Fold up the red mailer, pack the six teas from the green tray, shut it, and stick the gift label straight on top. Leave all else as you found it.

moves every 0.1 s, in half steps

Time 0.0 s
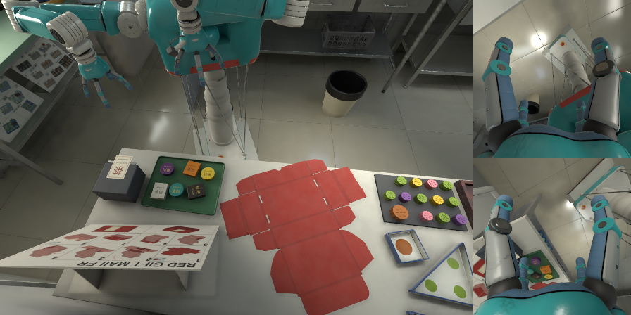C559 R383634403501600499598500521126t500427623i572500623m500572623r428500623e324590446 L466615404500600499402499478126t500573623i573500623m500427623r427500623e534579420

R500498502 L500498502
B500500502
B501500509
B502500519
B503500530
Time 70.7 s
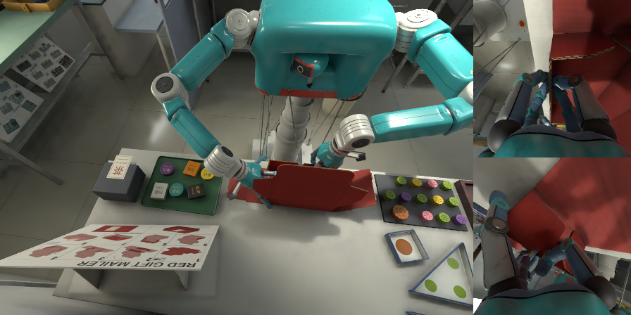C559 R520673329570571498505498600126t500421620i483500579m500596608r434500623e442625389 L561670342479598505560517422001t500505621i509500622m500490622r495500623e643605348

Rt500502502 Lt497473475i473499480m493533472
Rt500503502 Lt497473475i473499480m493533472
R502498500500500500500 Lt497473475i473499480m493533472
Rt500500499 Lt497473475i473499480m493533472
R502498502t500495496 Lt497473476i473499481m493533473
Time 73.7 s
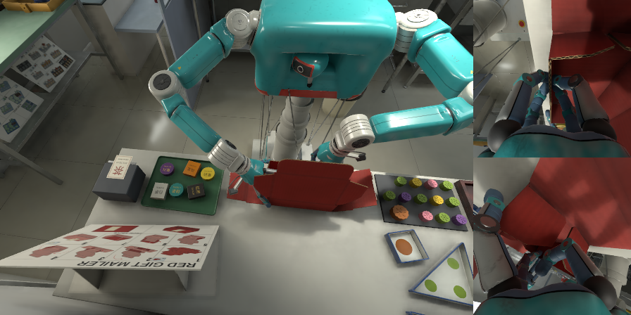C559 R521673330569572490514500599126t500418617i483500579m500577621r434500623e440624391 L561670342479598505560517422001t500505621i509500622m500490622r495500623e643605348

Lt500501500i499500500m500501500r501500500
L500502502t500501500i501500500m500499500r499500500
L500498504t500502500i502500500m500497500r497500500
L500498504t500502499i503500499m500497499r497500499
L500496502t500508500i508500500m500491500r489500499
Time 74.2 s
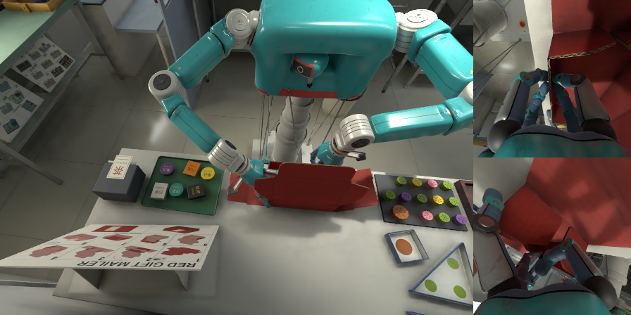C559 R521673330569572490514500599126t500417616i483500579m500574622r434500623e440624391 L561670342480598506560517422009t500509622i512500623m500487622r491500623e643604348

Rm500495502 L500490502t500520500i518500499m500480500r478500498
Rt500500499m500495502 L500476502t500527501i526500500m500474501r470500499
Rt500501499i500500499m500494502 L500460502t500528501i528500500m500471501r470500500
Rt500502500 L500444502496500500500t500521501i521500501r478500501
Rt500503501m500494502 L496438498482500496500t500512500m500489500
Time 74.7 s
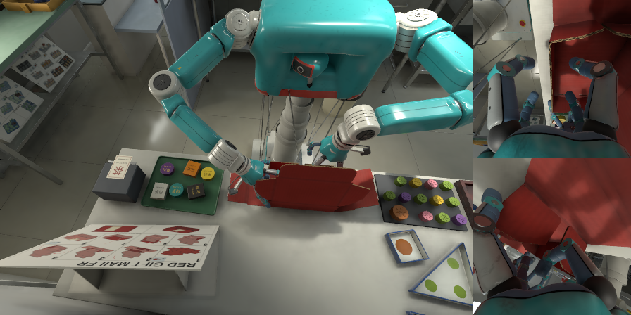C559 R521673330569572490514500599126t500418615i483500578m500572622r434500623e440624391 L561660342480598503560514422074t500543623i543500623m500456623r457500623e643600348

Rt500503501 L490442490462498492500
L486450480442496488500r498500500
L482458472428496486500
L480460460432496488500
L482460446446496494500e456460510
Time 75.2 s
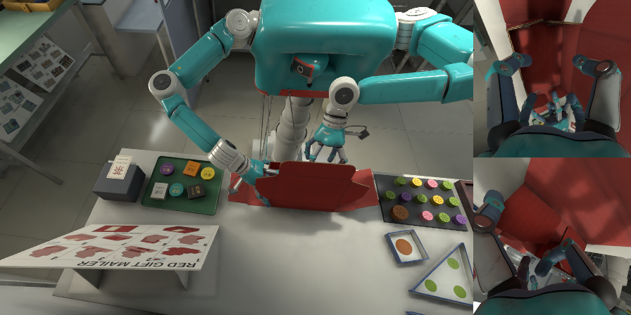C559 R521673330569572490514500599126t500419616i483500578m500571623r434500623e440624391 L557648332491586451562466429078t500546623i546500623m500454623r454500623e633584350

L486464434464498496500
L488470426482500498500
L488482422496500500500
L490494424504500500500
Ri500500501 L490504430508500500500
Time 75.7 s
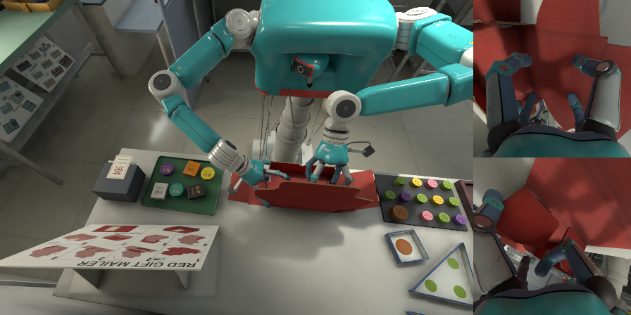C559 R521674330569572490515500599126t500418615i483500578m500573622r434500623e440624391 L554643312492582443562459433078t500545623i546500623m500454623r454500623e629583350

L490510434510500500500
L494512448508500500500
Rm500492503 L496508470506500500500
L500498498
L504488530498500500500
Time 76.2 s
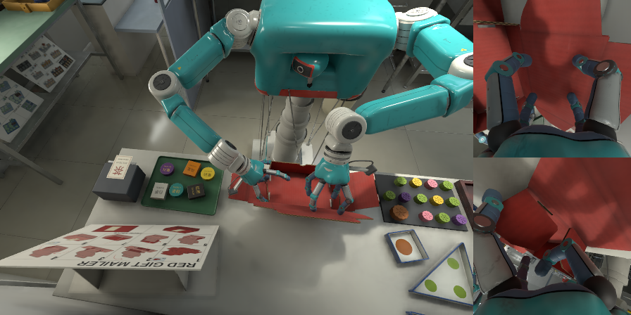C559 R521674330569572490515500599126t500418615i483500579m500574622r434500623e440624391 L553645304493585447562462431078t500546623i546500623m500454623r455500623e625587350

L508482556496500500500e514474504
L510482576496500500500e518468506
L520486582498502504500e530476504
L534494584506504508500e552486502
L560498574518506518500e594496504
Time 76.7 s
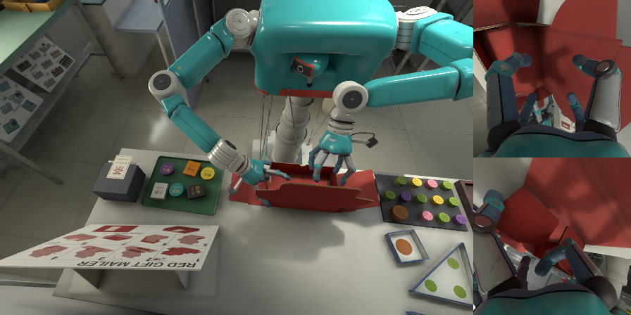C559 R521674330569572490514500599126t500419616i483500579m500570623r434500623e440624391 L558643324487585448562466429078t500546623i546500623m500454623r454500623e634581350

Rm500495502 L588498558530510530500e648514514
Rm500494502 L610498546538514538500e684528536
L620502540542514542500e690536562
L618514534538510542500e672542582
L614532526534504540500e646544592
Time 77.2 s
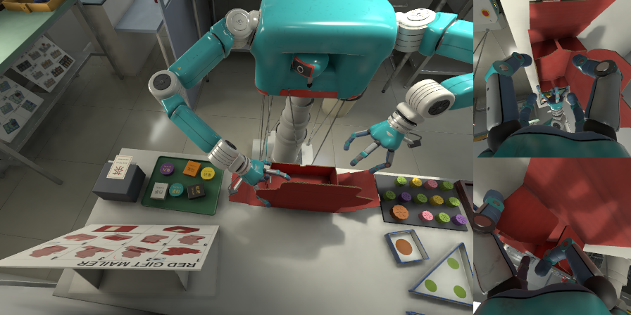C559 R521673330569572490514500599126t500419616i483500579m500569624r434500623e440624391 L587646335453586480558513420078t500546623i546500623m500454623r454500623e678588362

L612548520530498536500
L608556516526492532500
L592550512520492526500
L568538510514494518500
L542522506510498510500
